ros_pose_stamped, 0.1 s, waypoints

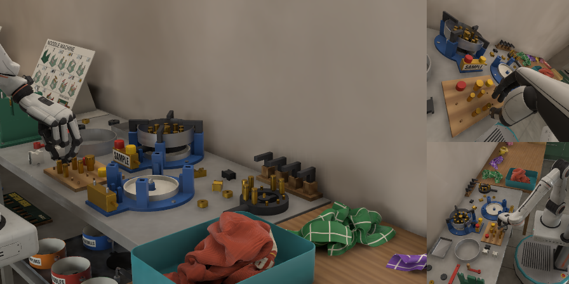R 434 204 889, 5 -5 -100, 57 -82 7, 24, tips 21 44 176, 34 89 178, 9 89 178, -14 58 93, -31 56 84. Base. Camera -455 -1437 1513, 64 70 -31, 74 -68 -1
pose: {position: {x: 0.4336, y: 0.2036, z: 0.8889}, orientation: {x: 0.954, y: 0.298, z: 0.017, w: 0.029}}
gripper: {position: 0.0238}
thumb: {thumb_x: 0.0208, thumb_y: 0.0441, thumb_z: 0.1764}
index: {index_x: 0.0336, index_y: 0.0890, index_z: 0.1781}
middle: {middle_x: 0.0090, middle_y: 0.0894, middle_z: 0.1778}
ring: {ring_x: -0.0138, ring_y: 0.0576, ring_z: 0.0931}
little: {little_x: -0.0306, little_y: 0.0555, little_z: 0.0843}
base: {forward: 0.0000, left: 0.0000, turn_left: 0.000}

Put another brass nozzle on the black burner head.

pose: {position: {x: 0.4336, y: 0.2036, z: 0.8869}, orientation: {x: 0.953, y: 0.301, z: 0.012, w: 0.024}}
gripper: {position: 0.0235}
thumb: {thumb_x: 0.0209, thumb_y: 0.0441, thumb_z: 0.1764}
ring: {ring_x: -0.0139, ring_y: 0.0576, ring_z: 0.0927}
little: {little_x: -0.0302, little_y: 0.0556, little_z: 0.0842}
base: {forward: 0.0002, left: 0.0003, turn_left: 0.000}
